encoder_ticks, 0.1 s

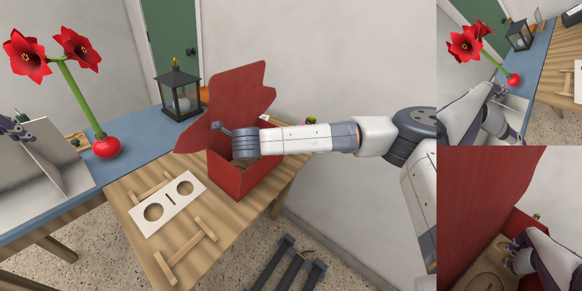R joints 96 34 -103 114 44 -97 125, 577 -143 881, 28 2 -96, 74 -64 20, 2, tips 15 37 125, 21 55 126, 4 53 124, -13 49 122, -28 50 109. L joints 14 86 26 121 88 -94 29, 412 412 1062, 0 0 -100, -100 0 0, 96, tips 15 12 123, 21 -106 124, 4 -106 125, -13 -107 122, -28 -104 102. Torso joints 575. Base. Head -4 40. Camera 134 -5 1297, 77 -5 -64, -6 -100 0
3143,2431,878,3348,2552,941,3473,2,15,37,125,21,55,126,4,53,124,-13,49,122,-28,50,109,2206,3025,2343,3422,3051,976,2378,96,15,12,123,21,-106,124,4,-106,125,-13,-107,122,-28,-104,102,575,0,0,2048,2007,2503

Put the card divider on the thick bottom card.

3143,2432,879,3347,2553,941,3471,0,15,44,123,21,50,125,4,52,124,-13,48,122,-28,50,109,2206,3026,2342,3422,3052,976,2378,96,15,12,123,21,-106,124,4,-106,125,-13,-107,122,-28,-104,102,575,0,0,2048,2008,2501
